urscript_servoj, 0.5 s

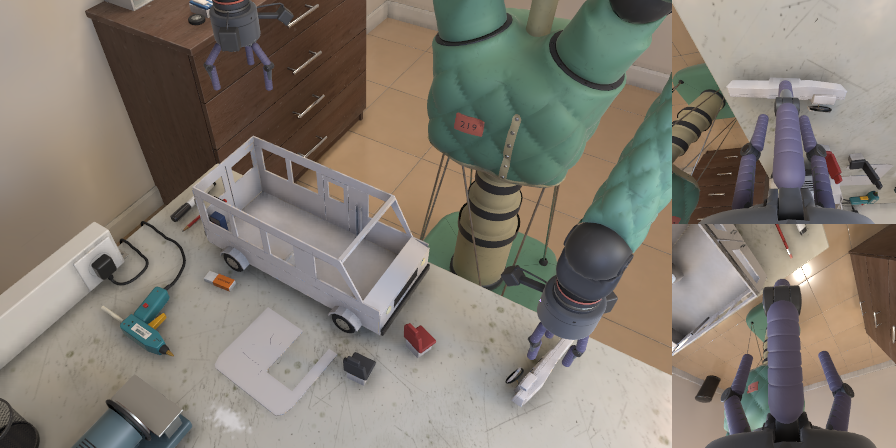R joints 21 14 11 99 -24 52 -7, 470 -400 278, 0 0 -100, 0 -100 0, 102. L joints 13 44 17 79 -32 39 120, 582 287 76, 0 0 -100, 95 32 0, 47. Torso joints 264. Camera 1129 281 874, -54 -40 -74, -56 83 -4
servoj([0.3675, 0.2434, 0.1861, 1.7217, -0.4181, 0.9032, -0.1208]) # right
rq_move(0) # right
servoj([0.2348, 0.7691, 0.3008, 1.3741, -0.5511, 0.6861, 2.0950]) # left
rq_move(137) # left
set_torso([0.264])

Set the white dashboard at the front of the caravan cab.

servoj([0.2526, 0.8438, 0.3154, 1.3205, -0.5768, 0.6527, 2.1094]) # left
rq_move(144) # left
